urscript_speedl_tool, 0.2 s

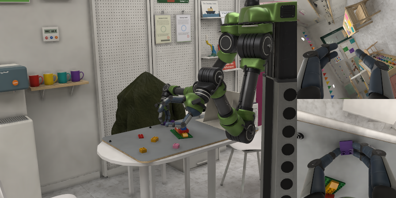R 85 659 2352, 0 100 0, 63 0 78, 26, tips 0 -21 144, 12 22 146, -12 22 146. L 48 309 1180, -92 29 -26, 38 84 -39, 43, tips 0 30 145, 12 -29 146, -12 -29 146. Base. Camera 1422, -1 20 98, 100 4 0

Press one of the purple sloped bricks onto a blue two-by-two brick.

speedl(in_tool([-0.037, -0.020, -0.085, 0.00, -0.01, 0.04]), a=5) # right
rq_move(231) # right
set_thumb([0.000, 0.000, 0.000]) # right
set_index([0.000, -0.009, -0.003]) # right
set_middle([0.000, -0.008, -0.002]) # right
speedl(in_tool([0.000, 0.000, 0.000, 0.00, 0.00, 0.00]), a=5) # left
rq_move(168) # left
set_thumb([0.000, 0.000, 0.000]) # left
set_index([0.000, 0.000, 0.000]) # left
set_middle([0.000, 0.000, 0.000]) # left
set_base([0.000, 0.000, 0.00])
